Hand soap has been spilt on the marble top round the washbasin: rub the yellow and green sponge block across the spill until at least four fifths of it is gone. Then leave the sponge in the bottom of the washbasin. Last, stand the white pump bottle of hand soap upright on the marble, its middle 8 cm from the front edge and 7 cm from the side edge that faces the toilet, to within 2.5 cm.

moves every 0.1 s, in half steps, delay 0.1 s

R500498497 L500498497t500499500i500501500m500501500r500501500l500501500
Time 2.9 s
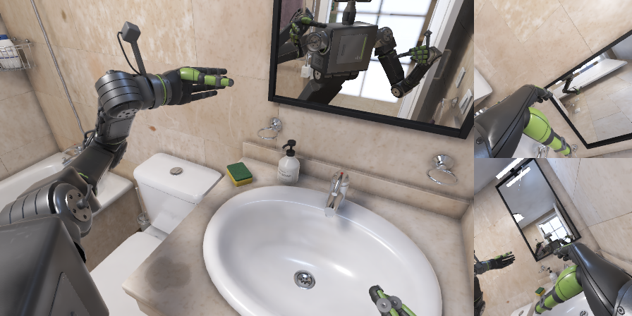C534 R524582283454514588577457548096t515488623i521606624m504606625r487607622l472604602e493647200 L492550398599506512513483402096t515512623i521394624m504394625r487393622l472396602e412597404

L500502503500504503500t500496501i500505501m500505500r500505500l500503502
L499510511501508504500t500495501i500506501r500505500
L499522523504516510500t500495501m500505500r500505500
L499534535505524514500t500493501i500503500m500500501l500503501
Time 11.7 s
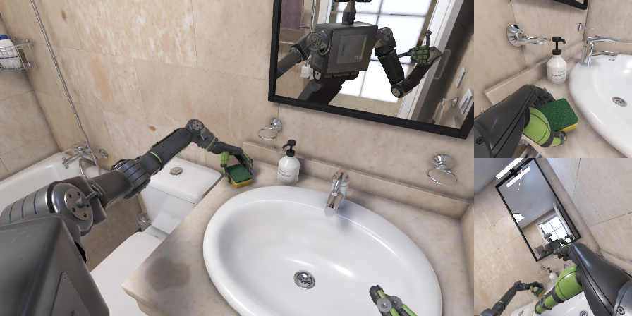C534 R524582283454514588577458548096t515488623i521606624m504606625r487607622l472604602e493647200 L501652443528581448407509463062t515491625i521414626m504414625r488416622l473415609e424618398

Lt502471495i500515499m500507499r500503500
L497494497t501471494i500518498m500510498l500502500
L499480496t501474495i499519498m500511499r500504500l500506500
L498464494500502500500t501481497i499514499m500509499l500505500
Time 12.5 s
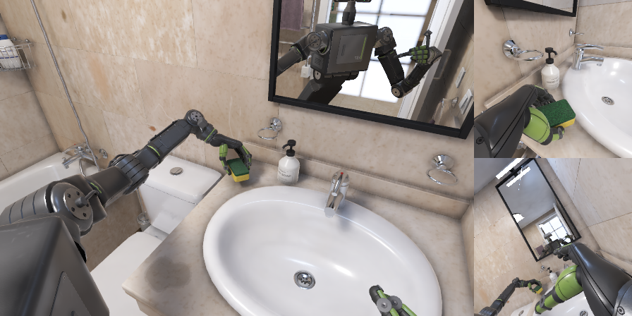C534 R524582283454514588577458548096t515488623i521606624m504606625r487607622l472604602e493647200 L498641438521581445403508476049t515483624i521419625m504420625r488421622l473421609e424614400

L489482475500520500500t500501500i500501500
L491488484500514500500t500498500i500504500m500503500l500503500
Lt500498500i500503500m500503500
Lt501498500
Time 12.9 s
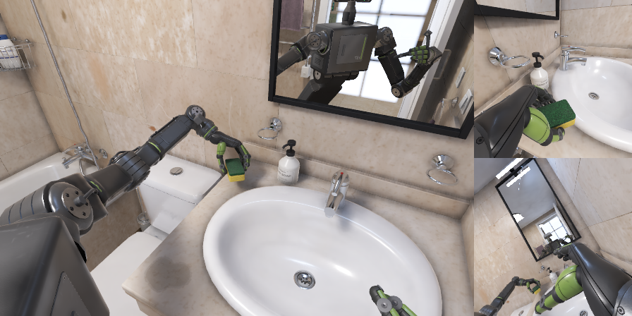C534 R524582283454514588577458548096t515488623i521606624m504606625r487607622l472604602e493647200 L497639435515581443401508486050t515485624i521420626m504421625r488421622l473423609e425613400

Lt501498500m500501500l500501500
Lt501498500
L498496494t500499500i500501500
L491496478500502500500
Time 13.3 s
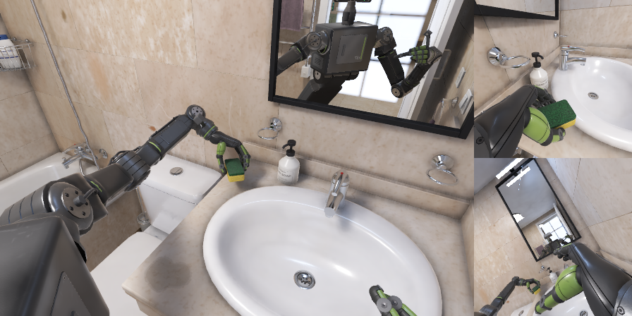C534 R524582283454514588577458548096t515488623i521606624m504606625r487607622l472604602e493647200 L496639435515581443401508486050t516485624i521420626m504421625r488421622l472424609e425613400

L484498458500506500500m500499500
L473500433500510500500
L465500411500512500500e427534474
L460500397500512500500m500501500
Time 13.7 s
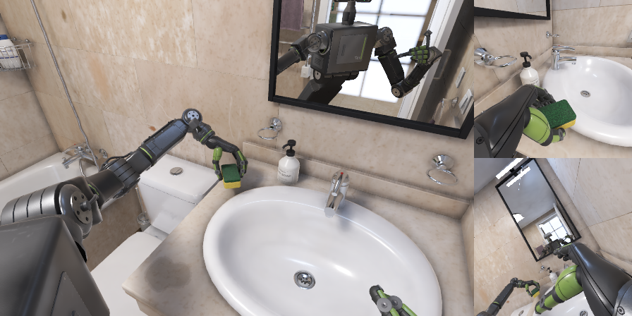C534 R524582283454514587577458548096t515488623i521606624m504606625r487607622l472604602e493647200 L492640425512581442401508491051t516486625i521420626m504420625r488421622l472424609e417617398

L457500394500514500500
L457502394499514498500
L457500394499514498500
L457502394498516501500
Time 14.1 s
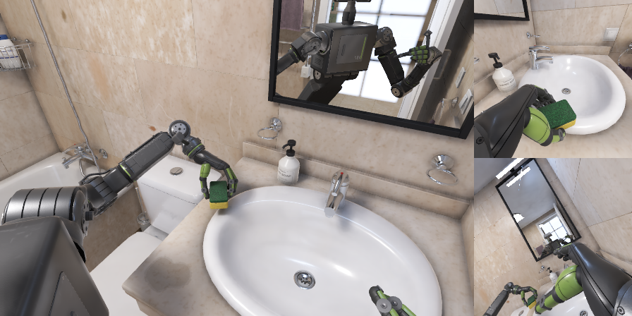C534 R524582283454514587577458548096t515488623i521606624m504606625r487607622l472604602e493647200 L482640400506581441400509502051t516486625i521420626m504421625r488421622l472424609e400628387

L457502394498516501500
L458502395498514501500
L457502394500514500500
L459502393500514500500
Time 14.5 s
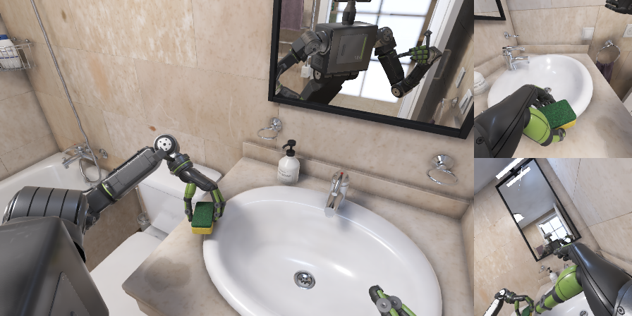C534 R524582283454514587577458548096t515488623i521606624m504606625r487607622l472604602e493647200 L472641378500581441401509512052t515486625i521420626m504421625r488421622l472424609e391635376

L460502394497514500500
L460508397497516500500
L461516404498516501500
L467532417500516500500
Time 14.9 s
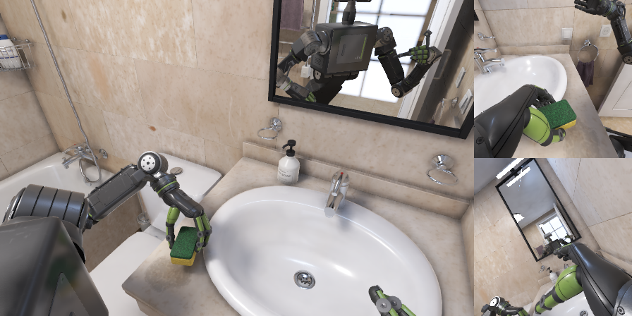C534 R524581283454514587577457548096t515488623i521606624m504606625r487607622l472604602e493647200 L464642358494581441403509522052t515486625i521420626m504421625r488421622l472424609e384638367

L474546435500514500500
L486546459500510500500
L494536484
L503518503498502501500
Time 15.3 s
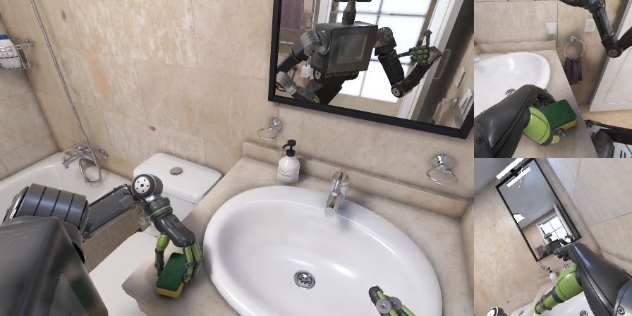C534 R524581283454514588577457548096t515488623i521606624m504606625r487607622l472604602e493647200 L460651346490581442405509530052t515487625i521419626m504421625r488421622l473424609e379640357

L505510509
L504508499
L501508486
L493508483
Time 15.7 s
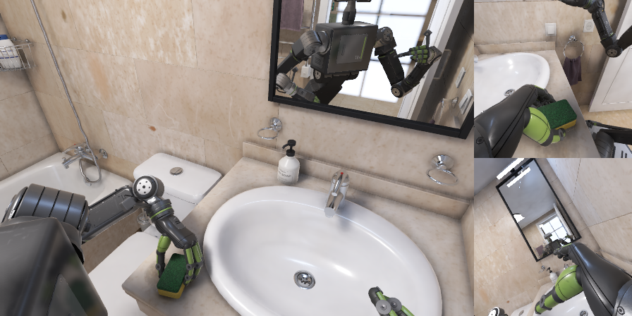C534 R524581282454514588577457548096t515488623i521606624m504606625r487607622l472604602e493647200 L460651346490581442405510530052t516487625i521419626m504421625r489423621l473424609e379641357

L485506486
L480492496
L475480508t499498500r499499501
L462482526
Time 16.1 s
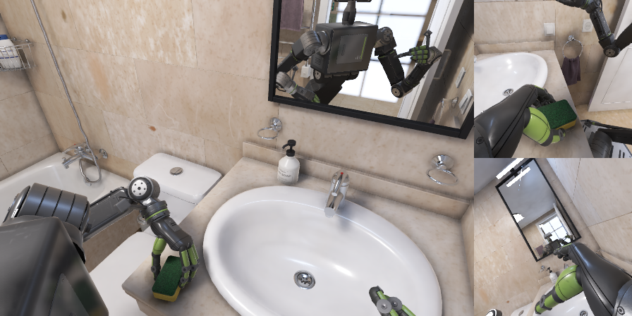C534 R524582283454514588577457548096t515488623i521606624m504606625r487607622l472604602e493647200 L457650345489581442405509530052t516487625i521419626m504421625r488421622l473424609e377640354

L448494538r499500500
L460514530
L482524516
L498518510
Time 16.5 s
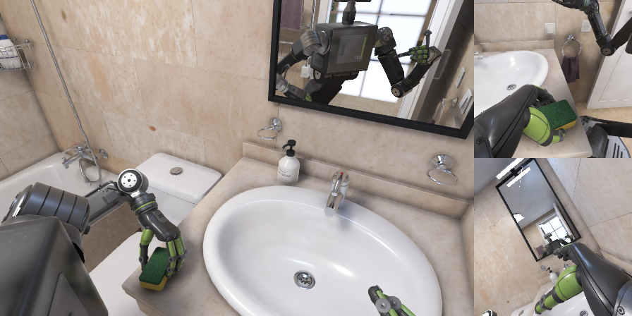C534 R524581283454514588577457548096t515488623i521606624m504606625r487607622l472604602e493647200 L449651351489580441405509530052t516487625i521419626m504421625r487420622l473424609e372637352

L506510510
L528508505r498500500
L549508495
L560508477r498498501
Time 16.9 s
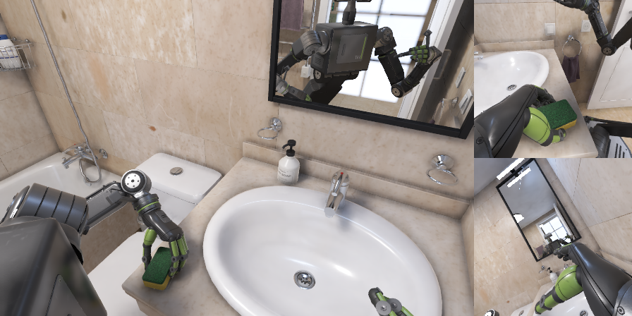C534 R524581282454514588577457547096t515488623i521606624m504606625r487607622l472604602e493647200 L452651352490580442405510530052t516487625i521420626m504421625r489424620l473424609e373637354

L557508458
L537508454r498497502
L511508464r498497502
L471508488
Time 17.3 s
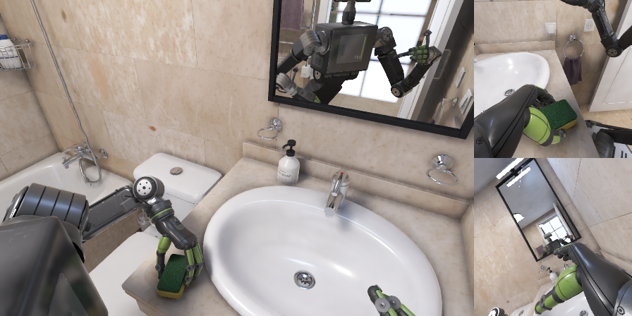C534 R524581283454514588577457548096t515488623i521606624m504606625r487607622l472604602e493647200 L461651345490581442405510530053t517488625i521420626m504421625r488426619l473424609e378640356

L437508513
L423508528i500501500r499499501
L431508540r499500500
L466508546r499500500
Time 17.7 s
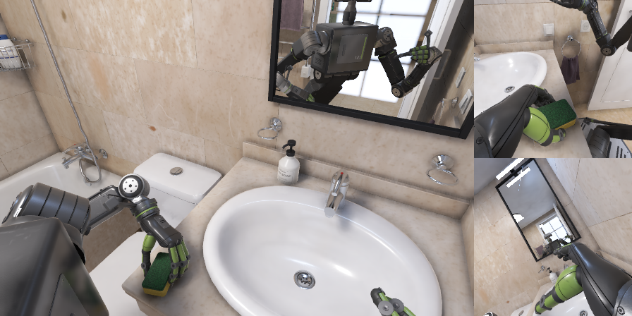C534 R524582282454514588577457547096t515488623i521606624m504606625r487607622l472604602e493647200 L448652350491581442405511530052t516487625i521419626m504421625r489414621l473424609e370636350

L506506546r499500500
R503500503 L549506529501500504500
L576506502
L582506460r498500501
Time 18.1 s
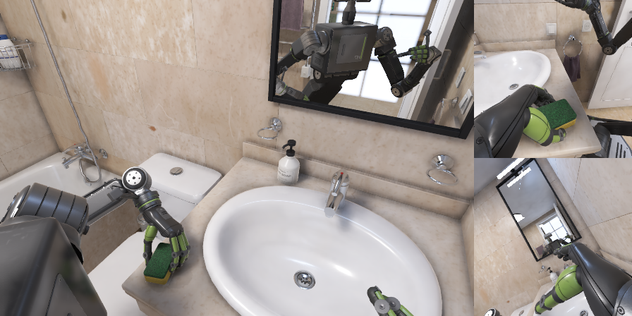C534 R523581283454514588577457548096t515488623i521606624m504606625r487607622l472604602e493647200 L454652355490581442405510530052t516487625i521419626m504421625r490418620l473424609e375637359

L571506424r498500501e538528504
L544506416
L511508434r498498502
L460508479
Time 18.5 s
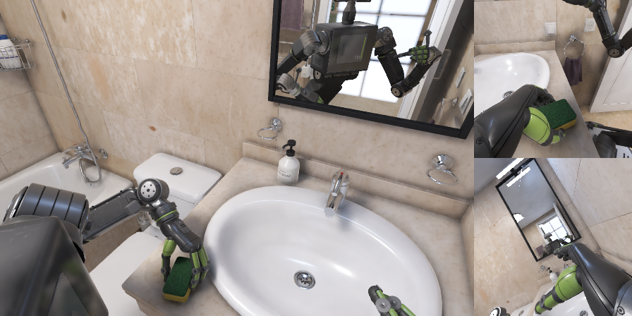C534 R524582283454514588577457548096t515488623i521606624m504606625r487607622l472604602e493647200 L464652341490581442405510530052t516487625i521419626m504421625r489421620l473424609e380641358

L417508520
L399508546r499500501
L408506559r498500500
L456506565
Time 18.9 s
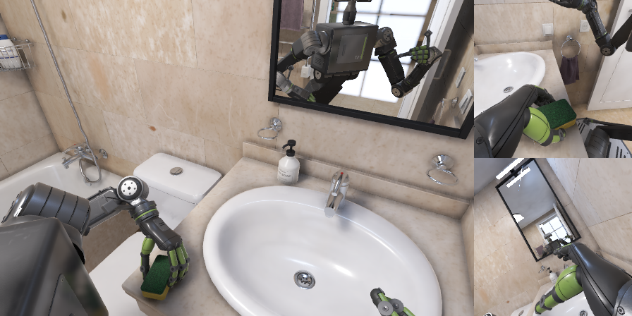C534 R524582282454514588577457548096t515488623i521606624m504606625r487607622l472604602e493647200 L446652349491581442405511530052t516487625i521419626m504420625r489410621l473424609e368634349

L512506562r498500500
L561506536
L586500510
L573474495r498501501
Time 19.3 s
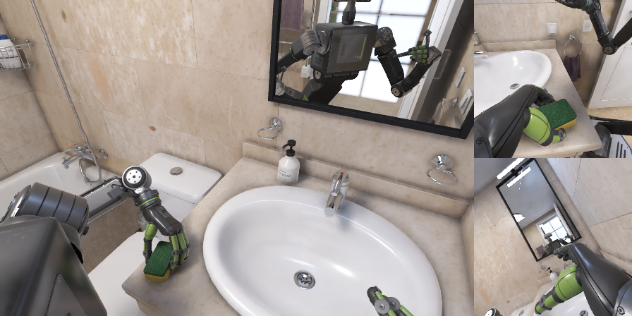C534 R524581283454514588577457548096t515488623i521606624m504606625r487607622l472604602e493647200 L452652357490581442405510530053t516487625i521419626m504421625r490413621l473424609e372634357

L547444496501498502500
L544430517503492500500r499500500
L551434543503486500500
L557452559502484499500
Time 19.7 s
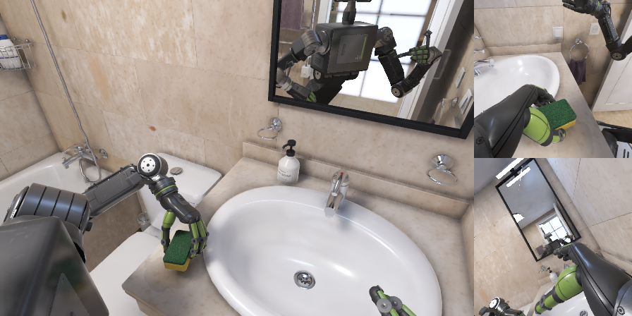C534 R524581283454514588577457548096t515488623i521606624m504606625r487607622l472604602e493647200 L465639361492581442404508526053t515487625i521419626m504420625r487412622l473424609e383632373

L554470562503484497500
L539484548504488499500
L524490530503492500500
L509494511
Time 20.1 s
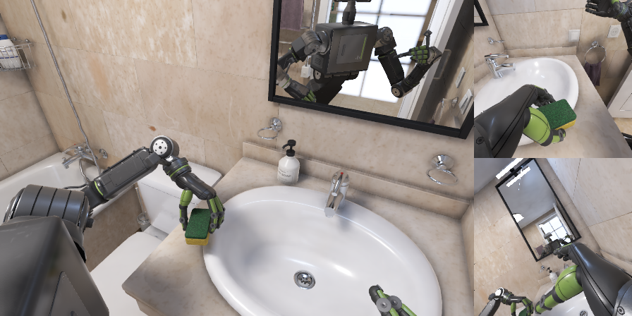C534 R524582283454514588577458548096t515488623i521606624m504606625r487607622l472604602e493647200 L474635372497582443402508517053t515487625i521419626m504420625r487412622l473424609e389629381

L503496500
L500498497502500499500
hold
hold
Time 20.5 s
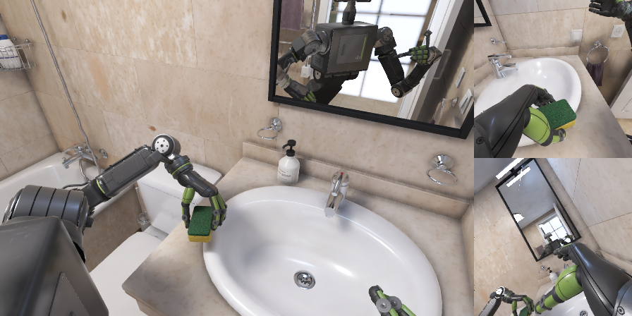C534 R524582283454514588577457548096t515488623i521606624m504606625r487607622l472604602e493647200 L475635372498583444402509517053t515487625i521419626m504420625r487412622l473424609e389629381

L517498495503500500500
L539500493504498499500
L564502489507498499500
L584504487510498499500
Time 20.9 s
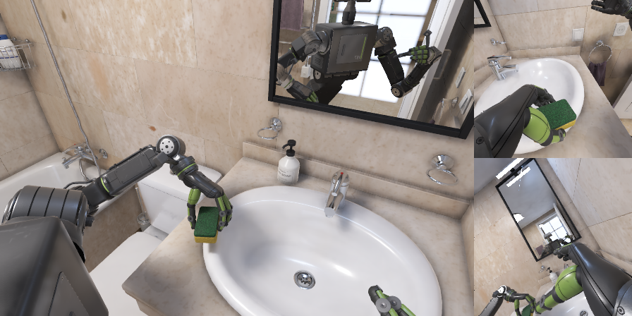C534 R524582283454514588577457548096t515488623i521606624m504606625r487607622l472604602e493647200 L482636371498584446402508517053t515487625i521419626m504420625r487412622l473424609e394627385

L597506486513498499500e569476546
L603506484514498498500e580478542
L605510483513498497500e586484534
L603516484513498497500e591498519
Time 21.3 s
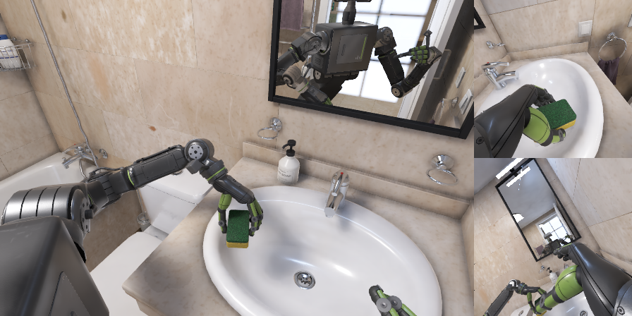C534 R524582283454514588577458548096t515488623i521606624m504606625r487607622l472604602e493647200 L504638368498589454402507517053t515487625i521419626m504420625r487412622l473424609e410622394

L599526485513498497500e594516500
L594540486511498498500e590528484
L583558488510498499500
L572572488510498499500
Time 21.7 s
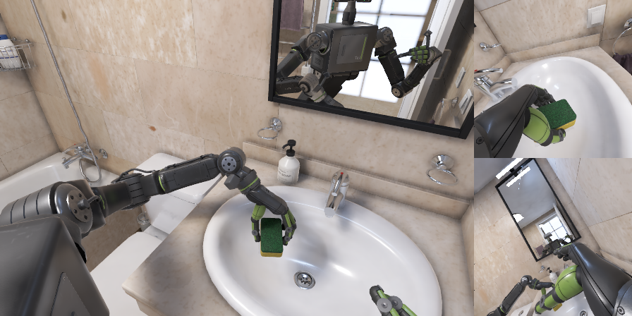C534 R524582283454514588577458548096t515488623i521606624m504606625r487607622l472604602e493647200 L522645366499592461402506517053t515487625i521419626m504420625r487412622l473424609e425625394

L557584489508498501500
L549592492508498501500
L543596494507500502500
L537594494507500502500
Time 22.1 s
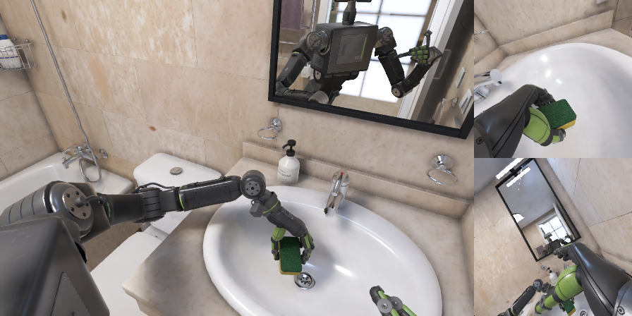C534 R524582283454514588577458548096t515488623i521606624m504606625r487607622l472604602e493647200 L535667365498594467402503517053t515487625i521419626m504420625r487412622l473424609e438634385

L529582493
L522566494
L513546494
L508528493
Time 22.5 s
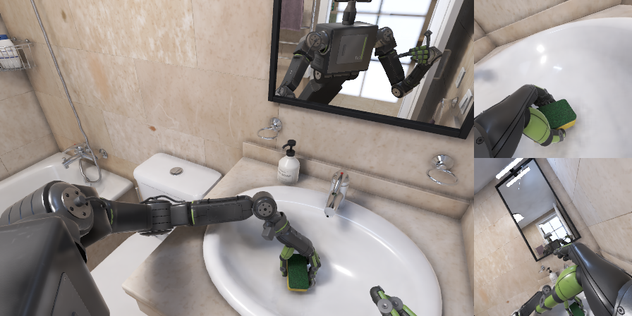C534 R524582283454514588577458548096t515488623i521606624m504606625r487607622l472604602e493647200 L540681364497595468401503517053t515487625i521419626m504420625r487412622l473424609e443637381

L502514496503500500500
hold
hold
hold
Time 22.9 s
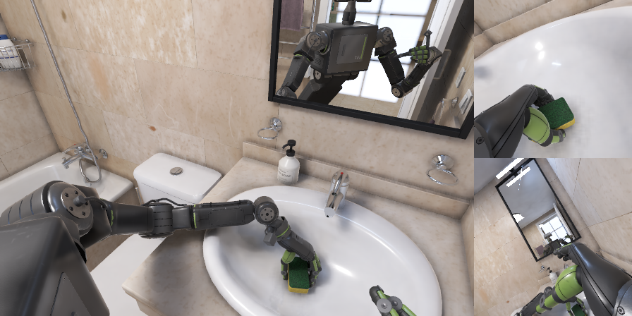C534 R524582283454514588577458548096t515488623i521606624m504606625r487607622l472604602e493647200 L541683364497595469401502517053t515488625i521420626m504421625r487412622l472423609e444638379

hold
hold
hold
Lt500499500
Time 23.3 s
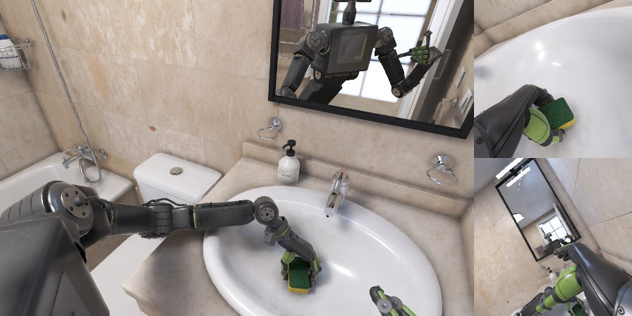C534 R524582283454514588577458548096t515488623i521606624m504606625r487607622l472604602e493647200 L541683364497595469401502517053t515488625i521420626m504421625r487412622l472423609e444638379

L500496497t500501500i500499500m500499500l500499500
Lt500502500i500497500m500497500r500497500l500497500
L499494498t500504500i500495500m500495500r500495500l500496500
Lt500511500i500489500m500488500r500489500l500486499
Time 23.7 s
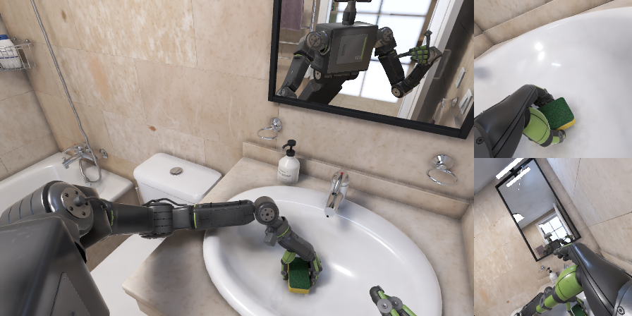C534 R524582283454514588577458548096t515488623i521606624m504606625r487607622l472604602e493647200 L541683363497595469401502517056t514489625i521418626m504419625r487410622l472421609e444638379

L497492500t501517500i500482500m500481500r500488500l501481496
L492478497500498500500t501515500
L488458495500494500500l500492497
L479434494499488498500r501500500l500496498
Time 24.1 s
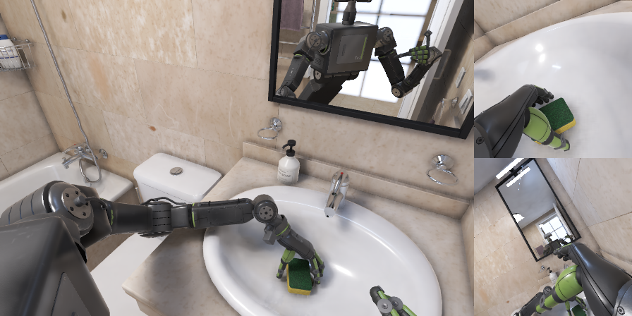C534 R524582283454514588577458548096t515488623i521606624m504606625r487607622l472604602e493647200 L540679363498595469401502515094t515508624i521399626m504399626r487397622l472401605e442637381

L473416500497480500500
L473422508496472501500
L476438516496466501500l499498499
L480450517496464501500
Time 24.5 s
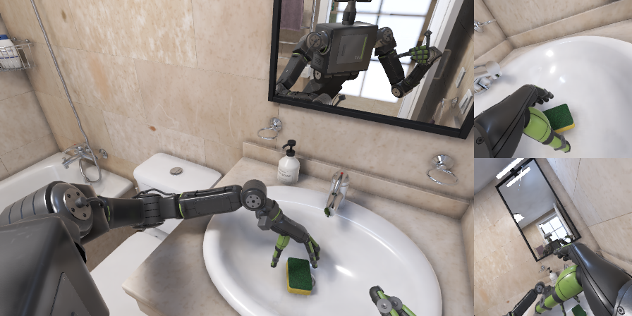C534 R524582283454514588577457548096t515488623i521606624m504606625r487607622l472604602e493647200 L535663365504594467400502495094t515508624i521399626m504399625r488398622l473401605e435635385

L483454520494464502500
L483454520493464501500
L483456520494462500500
L483456520496462498500l500498499
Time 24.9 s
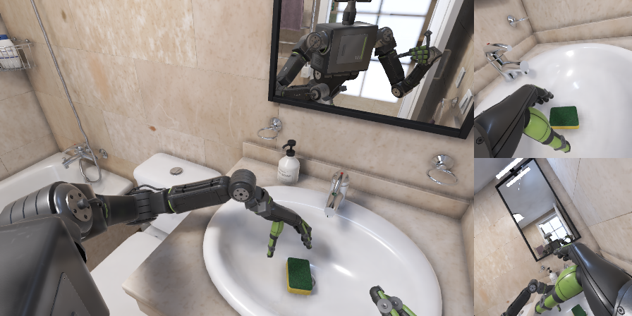C534 R524582283454514588577458548096t515488623i521606624m504606625r487607622l472604602e493647200 L532655369511593465404501472094t515508624i521399626m504399625r488398622l472401605e431633387

L483456520494462500500
L482454519494464500500
L482454519496464498500
L482456519496462498500
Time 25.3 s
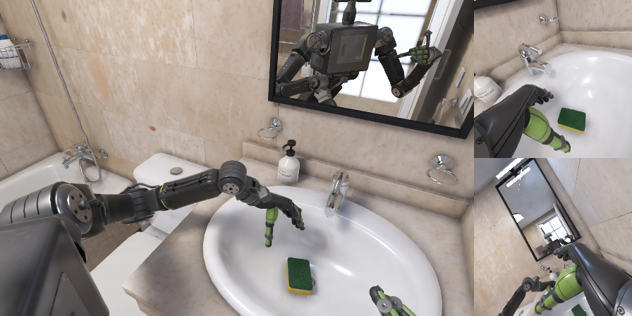C534 R524582283454514588577458548096t515488623i521606624m504606625r487607622l472604602e493647200 L529646373522592466416500446094t515508624i521399626m504399625r488398622l472399604e428633387

L482456519495462497500
L483456520495464497500
L485460519495464497500
L487464522496464495500
